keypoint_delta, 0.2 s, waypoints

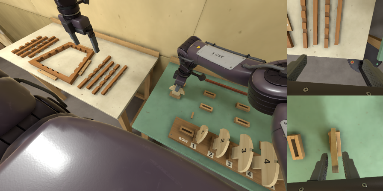R 206 554 406, 0 100 0, -46 0 -89, 28. L -259 315 466, 0 100 0, 88 0 -47, 110. Base. Head 28 57. Camera 646, 0 85 53, 100 0 0

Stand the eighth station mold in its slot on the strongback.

R500502500487500475513500525 L500500499500500501500500501 B500500500
